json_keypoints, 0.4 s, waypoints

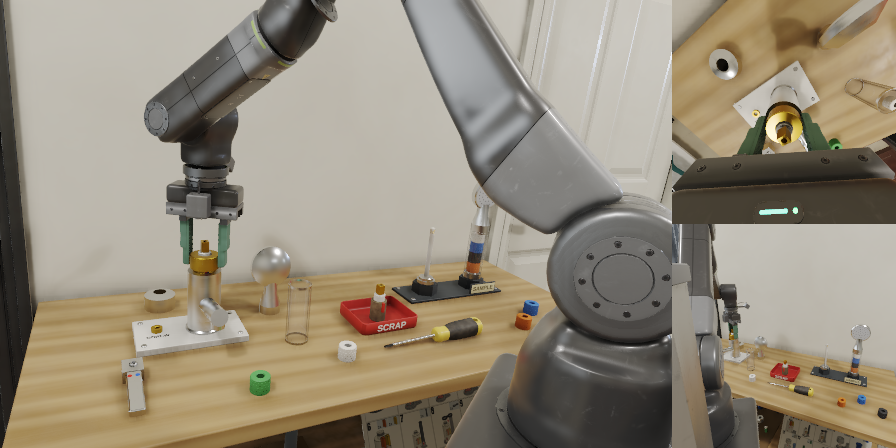R 641 -47 136, 0 0 -100, -88 -47 0, 46. Base. Camera 91 495 415, 48 -84 -26, -85 -51 8
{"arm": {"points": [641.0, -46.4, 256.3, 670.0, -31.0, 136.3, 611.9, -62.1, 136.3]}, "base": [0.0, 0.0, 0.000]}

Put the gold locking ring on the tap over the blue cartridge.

{"arm": {"points": [639.7, -46.4, 254.6, 664.2, -59.2, 134.5, 614.6, -33.2, 134.7]}, "base": [-0.1, 0.0, 0.000]}
